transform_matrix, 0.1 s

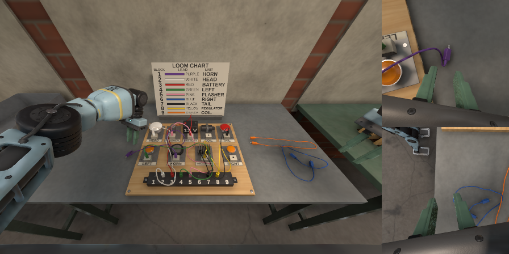R 388 -463 231, -8 28 -96, 96 27 -1, 28. L 577 285 65, -45 23 -86, 46 89 -1, 28. Base. Head 0 45. Camera 183 0 544, 71 0 -70, 0 -100 0
right matrix: -0.252 0.964 -0.084 0.388 0.922 0.266 0.282 -0.463 0.294 -0.006 -0.956 0.231; gripper: 0.028
left matrix: -0.766 0.460 -0.448 0.577 0.400 0.888 0.227 0.285 0.502 -0.006 -0.865 0.065; gripper: 0.028
base: 0.000 0.000 0.000
head: 0.000 0.778

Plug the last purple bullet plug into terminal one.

right matrix: -0.252 0.964 -0.083 0.387 0.922 0.265 0.282 -0.463 0.294 -0.005 -0.956 0.232
left matrix: -0.768 0.451 -0.454 0.578 0.390 0.892 0.227 0.285 0.508 -0.003 -0.862 0.057
